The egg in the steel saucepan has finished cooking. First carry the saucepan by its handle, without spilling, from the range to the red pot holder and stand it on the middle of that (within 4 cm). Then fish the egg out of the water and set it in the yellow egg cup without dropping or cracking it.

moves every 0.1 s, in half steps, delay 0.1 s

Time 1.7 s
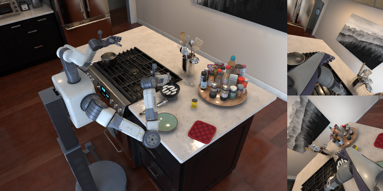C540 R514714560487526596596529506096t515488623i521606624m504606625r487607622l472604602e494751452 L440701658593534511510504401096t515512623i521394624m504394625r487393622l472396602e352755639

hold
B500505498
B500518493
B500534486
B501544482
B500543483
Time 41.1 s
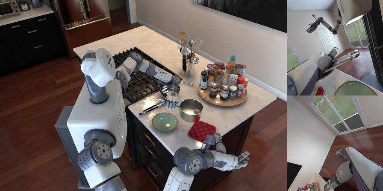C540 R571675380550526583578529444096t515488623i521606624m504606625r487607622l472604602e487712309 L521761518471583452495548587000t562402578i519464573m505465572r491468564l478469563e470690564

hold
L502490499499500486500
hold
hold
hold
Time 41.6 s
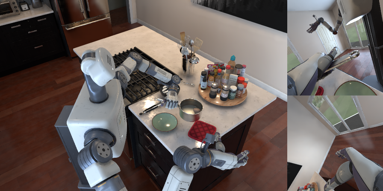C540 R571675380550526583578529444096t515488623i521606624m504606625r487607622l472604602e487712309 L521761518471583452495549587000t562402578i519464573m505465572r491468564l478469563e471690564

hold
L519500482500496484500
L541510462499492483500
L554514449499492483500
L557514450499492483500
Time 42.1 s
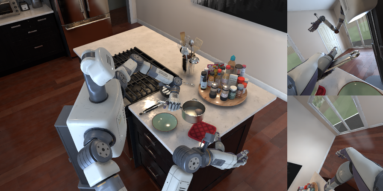C540 R570675381550526583578529444096t515488623i521606624m504606625r487607622l472604602e487712309 L528765512474583450492549587000t562402578i519464573m505465572r491468564l478469563e474696562

L555514451499492483500
L549514456499490483500
L540518463501492482500
L532522472502494483500
L521528481500496484500
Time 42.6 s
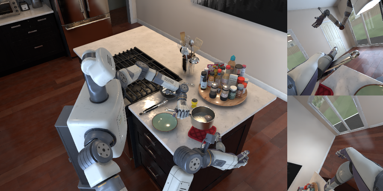C540 R571675381550526583578529444096t515488623i521606624m504606625r487607622l472604602e487712309 L541771501479583448487550585000t562402578i519464573m505465572r491468564l478469563e481705555

L511532488500496484500
L503534495
L500532500
L498528501
L498524501
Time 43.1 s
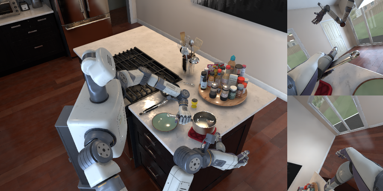C540 R571675381550526583578529444096t515488623i521606624m504606625r487607622l472604602e487712309 L542782500480582447486551585000t562402578i519464573m505465572r491468564l478469563e484712551

L500520500
L500516500
L498508501
L498498501
hold
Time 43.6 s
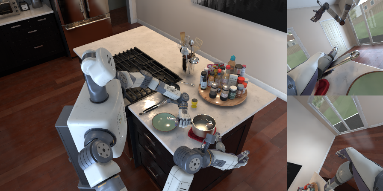C540 R571675381550526583578529444096t515488623i521606624m504606625r487607622l472604602e487712309 L542787500480582447486551585000t562402578i519464573m505465572r491468564l478469563e485715548

hold
hold
L501490502504500486500
L500490503
hold
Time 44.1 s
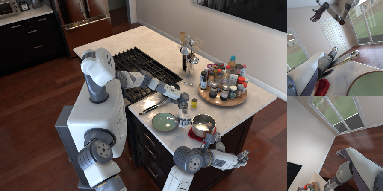C540 R571675381550526583578529444096t515488623i521606624m504606625r487607622l472604602e487712309 L542787500480583448486550585000t562402578i519464573m505465572r491468564l478469563e485715548

hold
hold
hold
L500496500
L500500500
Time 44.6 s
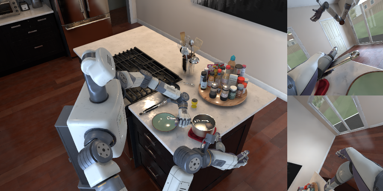C540 R571675381550526583578529444096t515488623i521606624m504606625r487607622l472604602e487712309 L542787500480583448486550585000t562402578i519464573m505465572r491468564l478469563e485715548

L500502500
L501502502
L501502502503500488500
L501502502
L500502500
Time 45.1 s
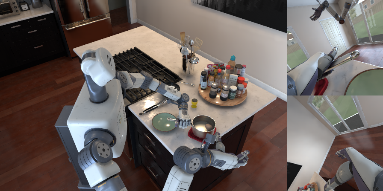C540 R571675381550526583578529444096t515488623i521606624m504606625r487607622l472604602e487712309 L542790500479583448486550586000t562402578i519464573m505465572r491468564l478469563e486717547

L500502500502500486500
L500504500
L500506500501500489500
L500506500
L500492500502500486500r499496497
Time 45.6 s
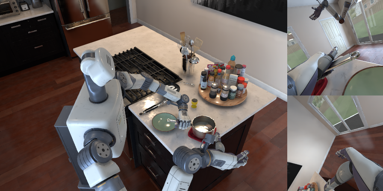C540 R570675381550526583578529444096t515488623i521606624m504606625r487607622l472604602e487712309 L542792500480583448486550586000t563403578i519464573m505465571r491468563l478468562e487718545

L501488502501500489500r498496497
L501490502
hold
hold
Lr500497496
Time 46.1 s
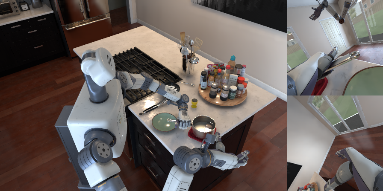C540 R571675381550526583578529444096t515488623i521606624m504606625r487607622l472604602e487712309 L542791500480583448486550586000t562402578i519464573m505465571r490468564l478468562e486718546

L499500498500500503500t503502501i500500498m500500497r501498497
Li500500508m500499502r501498498
Lt499499499i503473540m500490531r500498515l499499503
Lt496496498i509420542m499443556r496471551l494488530
Lt496495497i507396511m499395534r490416551l486453543
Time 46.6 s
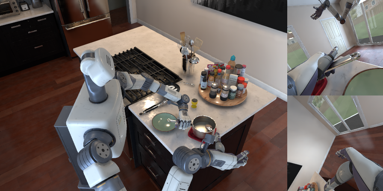C540 R570675380550526583578529444096t515488623i521606624m504606625r487607622l472604602e487712309 L542791499478582448485550585000t563402577i523437615m505453607r490466585l477468571e487718545

Lt493495498m499396498r492396520l483417522
L498502501t494496498m501442480r496423488l487424494
Li499492492m500484488l497459484
Li500497496m500492492r500490491l501489491
Li500498498r500493494l500494494
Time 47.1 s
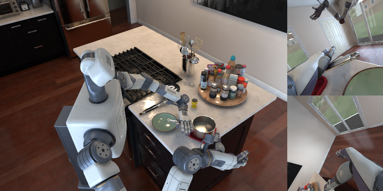C540 R570675380550526583578529444096t515488623i521606624m504606625r487607622l472604602e487712309 L542791499479583448486550585027t556396574i527358598m504351607r483361603l461382590e487718545

Lr500495495
Lr500497496
Lr500498498
hold
hold
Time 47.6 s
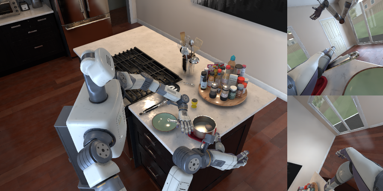C540 R570675380550526583578529444096t515488623i521606624m504606625r487607622l472604602e487712309 L542791499479583448486550585030t555396574i527356597m504346602r482355597l460377585e487718545

hold
hold
L500454500500502503500
L500408500
L501384502500500500500e474432554
